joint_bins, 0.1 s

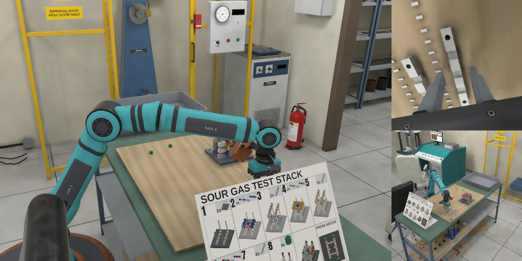R joints -22 24 74 0 82 -117, 838 306 43, 0 0 -100, -66 -75 0, 38. Base. Camera 1065 -829 758, -37 84 -39, 92 40 1

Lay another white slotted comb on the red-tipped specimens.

128 128 128 128 128 128 89 128 128 128
